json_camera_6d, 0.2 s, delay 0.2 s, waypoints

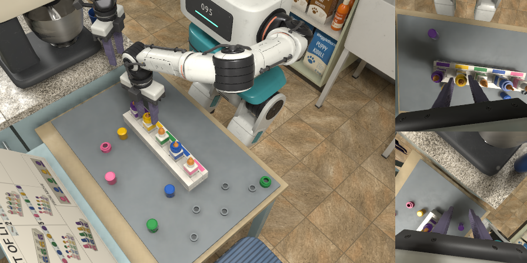R -277 -259 1204, -1 57 82, 33 -77 54, 48. L -160 -49 1133, 0 57 82, 83 45 -31, 44. Base. Camera 1019, 1 -57 -82
{"right": {"position": [-0.277, -0.259, 1.204], "rotation": [-0.944, -0.277, 0.180, 0.330, -0.774, 0.540], "gripper": 0.048}, "left": {"position": [-0.160, -0.049, 1.133], "rotation": [0.552, -0.681, 0.481, 0.834, 0.454, -0.314], "gripper": 0.044}, "base": [0.000, 0.000, 0.000]}

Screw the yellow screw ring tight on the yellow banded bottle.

{"right": {"position": [-0.277, -0.259, 1.204], "rotation": [-0.948, -0.268, 0.174, 0.319, -0.777, 0.543], "gripper": 0.048}, "left": {"position": [-0.160, -0.049, 1.134], "rotation": [0.113, -0.814, 0.570, 0.994, 0.095, -0.062], "gripper": 0.044}, "base": [0.000, 0.000, 0.000]}
